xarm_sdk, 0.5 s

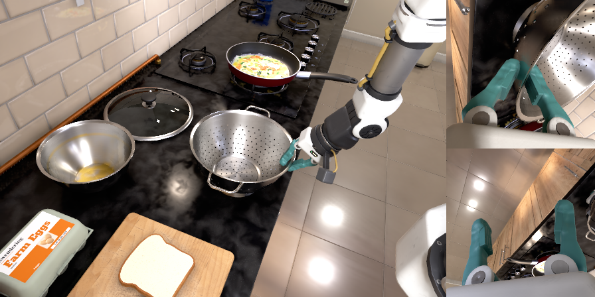R 277 -93 349, 0 0 -100, 0 100 0, 72. L 430 131 109, 35 39 -86, 58 63 52, 3. Camera 63 491 588, 64 -34 -69, -37 -92 10
right.set_servo_cartesian([277.4, -92.6, 348.7, -180.0, -0.1, -179.9])
right.set_gripper_position(850)
left.set_servo_cartesian([429.8, 131.5, 109.1, 148.8, -0.3, 137.8])
left.set_gripper_position(37)

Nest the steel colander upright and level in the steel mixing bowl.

right.set_servo_cartesian([277.6, -92.7, 348.7, -180.0, 0.0, -179.9])
left.set_servo_cartesian([430.3, 135.0, 153.6, 148.6, -0.3, 137.8])
left.set_gripper_position(0)
